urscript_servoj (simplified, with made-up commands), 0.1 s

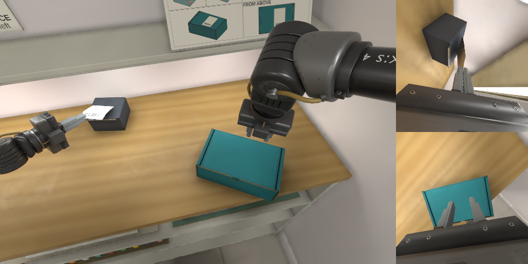R joints 118 7 -118 92 -63 12 -6, 593 -79 1031, 26 0 -97, 1 -100 0, 35. L joints 73 92 -119 123 33 -13 -12, 497 460 985, 95 -23 -21, 24 10 97, 0. Torso joints 725. Base. Camera 225 -60 1471, 57 24 -79, 37 -93 -2
right: servoj([2.0572, 0.1228, -2.0568, 1.6024, -1.1056, 0.2117, -0.1086])
right: rq_move(173)
left: servoj([1.2756, 1.5975, -2.0765, 2.1519, 0.5771, -0.2265, -0.2112])
left: rq_move(255)
set_torso([0.725])
set_base([0.000, 0.000, 0.0000])

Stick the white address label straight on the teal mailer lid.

right: servoj([2.0547, 0.1208, -2.0587, 1.5954, -1.1044, 0.2134, -0.1130])
left: servoj([1.2922, 1.6053, -2.0367, 2.2193, 0.5202, -0.2698, -0.2207])
left: rq_move(254)
set_base([0.000, 0.000, -0.0005])
